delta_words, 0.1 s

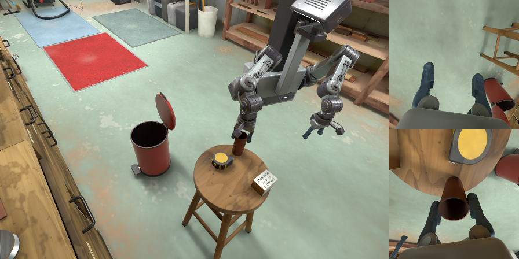R 217 649 583, -1 100 0, -94 -1 33, 49. L 586 720 674, 0 100 0, -95 0 -32, 72. Base. Camera 1381, 2 72 69, 100 -3 0

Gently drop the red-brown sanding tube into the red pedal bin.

R up 26 close 1 L right 0
